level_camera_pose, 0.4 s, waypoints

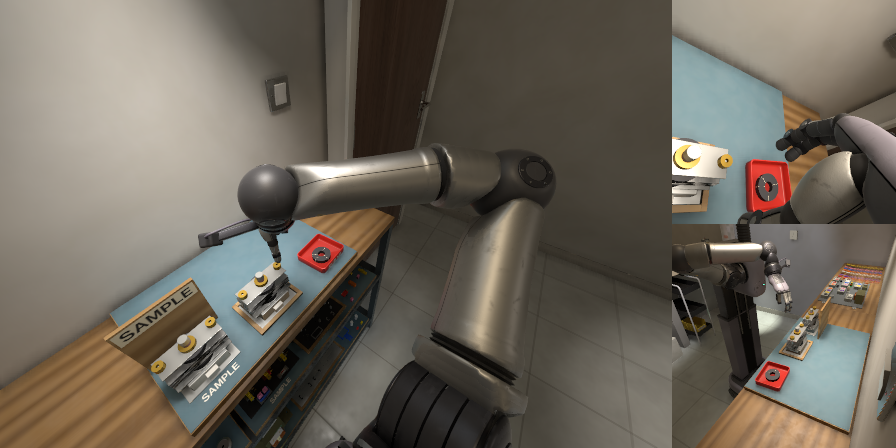R -118 342 323, 0 100 0, -28 0 96, 60, tips 13 3 104, 20 76 105, 5 75 105, -8 34 55. Base. Camera 584, 0 67 74, 100 0 0
R471586331500600500472500596060t500500500i500500500m500500500r500500500 B500500500

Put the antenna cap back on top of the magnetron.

R471585331500600500472500596059t500499500r500501500
